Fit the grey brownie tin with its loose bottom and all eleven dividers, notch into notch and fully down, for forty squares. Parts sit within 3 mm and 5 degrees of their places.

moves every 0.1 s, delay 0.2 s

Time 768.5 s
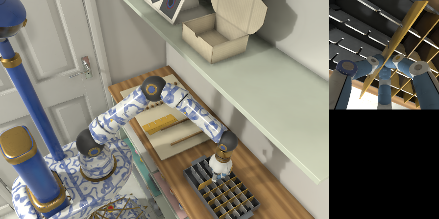C545 R551759405495600502549504413000t500492646i505504646m494505645e489667443

R500504500
R500506500
R500507500
R500508500
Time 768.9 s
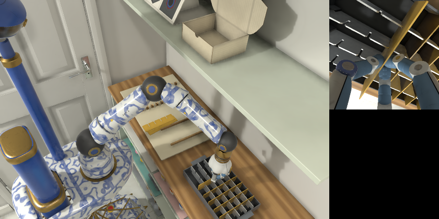C545 R551761405495600502549504413000t500492646i505504646m494505645e489667444

R500507500
hold
hold
hold
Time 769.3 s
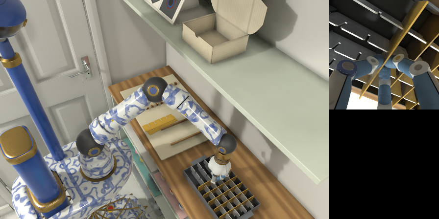C545 R551764405495600502549504413000t500492646i505504646m494505645e490668444

Rt500509495i492494494m509494494
R500499499t500499500i499500500m501500500
Ri501500500m499500500
R501499499t500499500i501501500m499501500
Rt500499499i502501499m498501499
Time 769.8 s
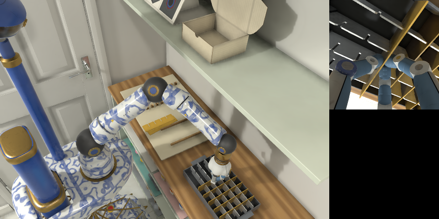C545 R551764405495600502549504413002t500490647i506505646m494505646e490668443

R500500499t500498499m498501499
Rt500492499i507503500m493503500
Rt500493500i509504501m493503501
Ri510504501m491503502
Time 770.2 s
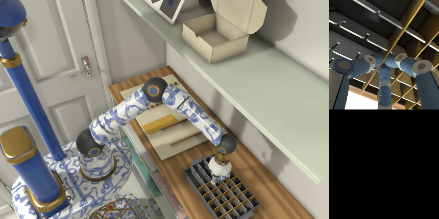C545 R551764405495600502549504413005t500488646i508506645m492506645e490668443

Ri511504502m490504503
Rt500496500i514506502m486505503
Ri515506503m485506503
Ri516506504m484506504
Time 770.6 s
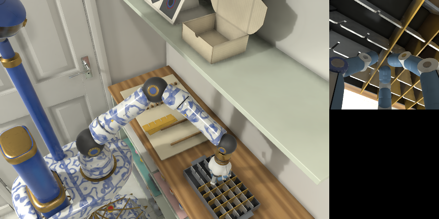C545 R551763405495600502549504413015t500482646i512508644m489508644e490668443

Ri517506505m482506505
R501501499i518506506m481506506
Ri520506506m479506506
Ri521506507m478507506
Ri523507508m477507507
